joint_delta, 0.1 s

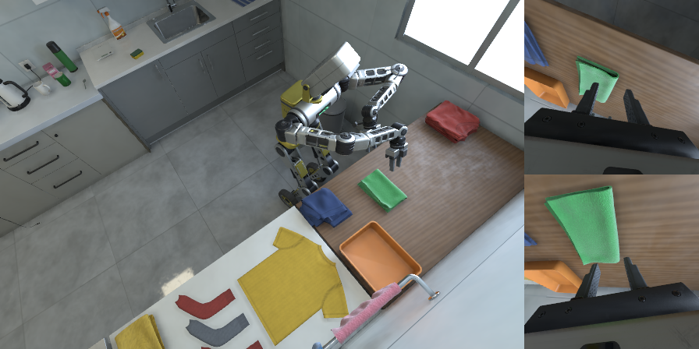R joints 97 -16 -106 55 -101 86 -102, 531 82 141, 38 -25 -89, 15 97 -20, 43. L joints 90 53 -98 140 56 -69 88, 372 108 138, 45 -26 -86, 15 97 -21, 46. Torso joints 375. Base. Camera 664 -788 1345, -44 27 -86, 69 71 -14

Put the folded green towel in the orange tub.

R499496500495500501499500 L500504500501499502498500 B500500470
